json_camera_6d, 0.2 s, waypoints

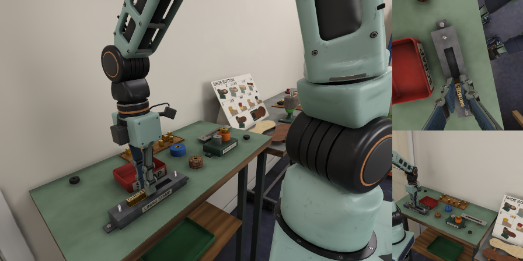R -120 132 481, 5 93 36, 74 21 -64, 12. Base. Camera 343, -5 -93 -36
{"arm": {"position": [-0.120, 0.132, 0.481], "rotation": [0.667, -0.303, 0.680, 0.743, 0.209, -0.636], "gripper": 0.012}, "base": [0.000, 0.000, 0.000]}

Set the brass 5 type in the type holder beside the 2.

{"arm": {"position": [-0.120, 0.132, 0.481], "rotation": [0.662, -0.305, 0.685, 0.748, 0.206, -0.631], "gripper": 0.022}, "base": [0.000, 0.000, 0.000]}
